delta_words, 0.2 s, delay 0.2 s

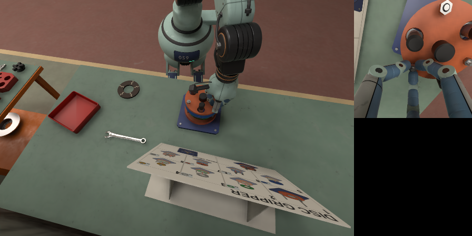R 127 492 316, 0 100 1, 31 -1 95, 10, tips 0 -13 147, 11 6 147, -11 7 147. Base. Camera 614, -2 88 48, 100 2 0

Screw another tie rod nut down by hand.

R right 0 cw 49 close 10t500504498i494498497m506495497 B500500500
